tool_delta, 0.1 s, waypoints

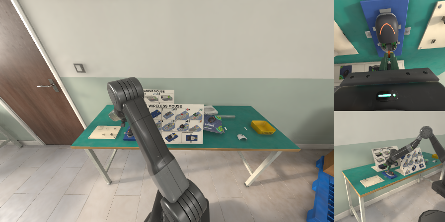R -287 606 697, 0 93 37, -100 0 1, 6. Base. Head 14 34. Camera 687, 0 57 82, 100 0 0

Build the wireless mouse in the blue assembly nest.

R503501507501501501494 B500499500 E498500
